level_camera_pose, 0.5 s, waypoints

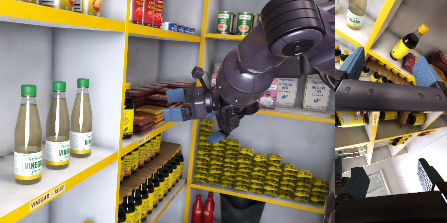R 158 259 1152, -78 48 -39, 35 87 35, 94. L 19 168 994, -97 21 14, 6 -36 93, 94. Camera 1012, 1 18 98, 100 -8 0
R540565538422548461535587535094 L505542499403521514506464593094

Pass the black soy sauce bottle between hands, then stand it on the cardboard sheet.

R542575536420536452491572569094 L499548509415518549550500587094
